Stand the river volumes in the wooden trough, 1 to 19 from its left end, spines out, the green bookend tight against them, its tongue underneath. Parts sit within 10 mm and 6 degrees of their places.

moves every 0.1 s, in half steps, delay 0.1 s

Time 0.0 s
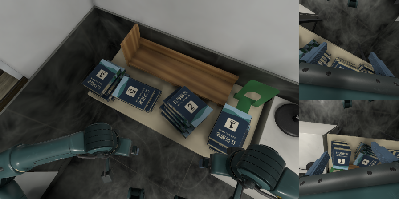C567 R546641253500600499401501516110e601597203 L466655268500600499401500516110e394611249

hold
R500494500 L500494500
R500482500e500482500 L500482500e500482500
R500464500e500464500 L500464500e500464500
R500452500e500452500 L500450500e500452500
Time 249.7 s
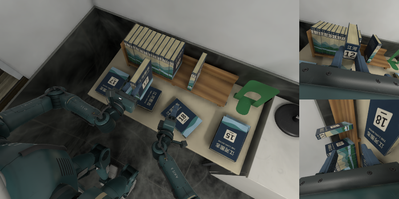C567 R520696316534537587487593466062e530647207 L479662337548521585587500451027e388670326

B500464500
B500462500
B500461500
B500461499
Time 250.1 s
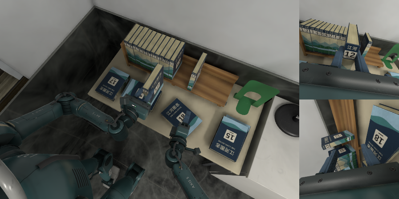C567 R535697307534537587486593466062e546647197 L494662328548521585587500451027e404670317

B500461500
B500462500
B500464500
B500467499
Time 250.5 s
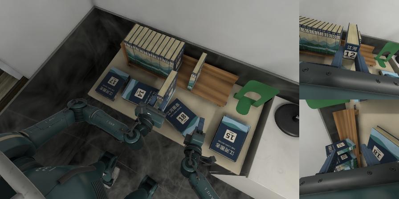C567 R549697299534537587486593466062e560647189 L508662320548521585587500450027e418670309

B500469499
B500472500
B500476500
B500480500
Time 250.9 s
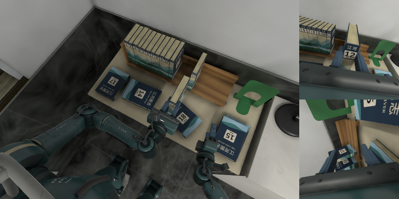C567 R558697294534537587486593466062e568647184 L518662315549521585587500450027e426670304

B500485500
B500490500
B500495500
hold
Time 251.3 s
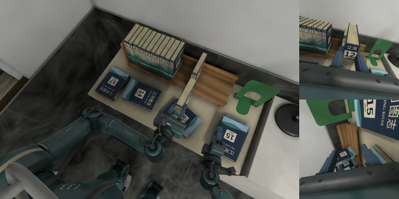C567 R563697291534537587486593466062e574647181 L523662312549521585587500450027e432670301

hold
hold
hold
R496498501 L499498506
R479486511 L494498542
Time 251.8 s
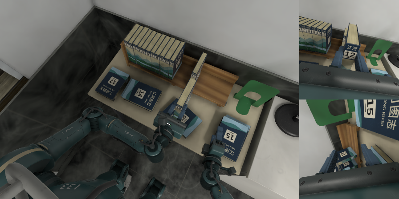C567 R563696291534537587486593466062e574647181 L522662312549521585587500450027e433670301

R459472525 L490496580
R447464532498500500500 L486496604
R449466528 L488496606
R467478516 L491498603
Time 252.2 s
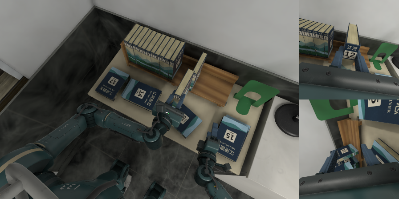C567 R556692295534537586486593466062e574649186 L521662325549521585587500450027e426668306

L494504597
L506518592
L518532585
L524546576
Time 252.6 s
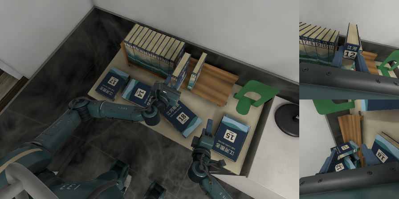C567 R552689297534537586487593465062e574650189 L521665348549520585587500450027e421664310

L522554567
L508560558
L496558548
L493538529
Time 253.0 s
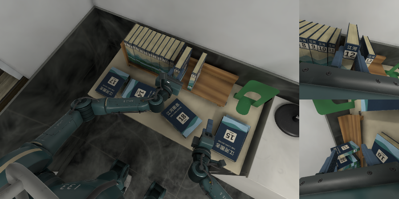C567 R552689297534537586487593465062e574650189 L524676362549520585587500450027e423665309

hold
L500498498502500500500
hold
hold
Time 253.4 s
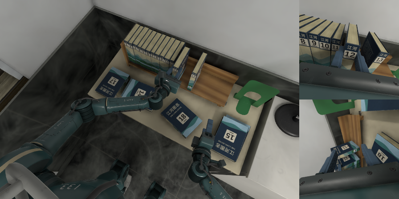C567 R552689297534537586487593465062e574650189 L524680365548520585587500451027e422665309

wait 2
R498498500 L499494498
R496498501
L498494500
hold
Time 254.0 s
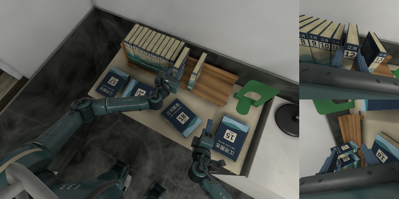C567 R552689297534537586487593465062e574650190 L524680364548521585587500451027e422665309

hold
hold
L495506505502500500500
L491514510
L486522513503500503500
